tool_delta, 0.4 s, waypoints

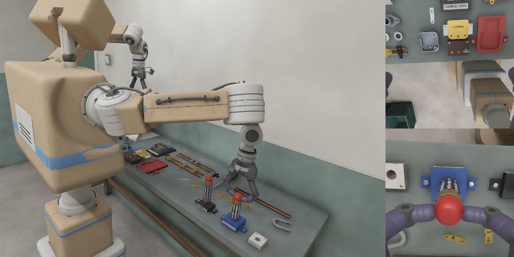R 187 466 672, -6 100 -6, -72 0 69, 22, tips 0 -21 129, 0 18 129. L -254 242 1154, 0 100 0, 72 0 -70, 126, tips 0 75 146, 0 -74 147. Base. Camera 569, 2 32 95, 100 -7 0

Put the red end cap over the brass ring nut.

R500500498500499500485t500514493i500478489 L500499500500500500500 B500500500
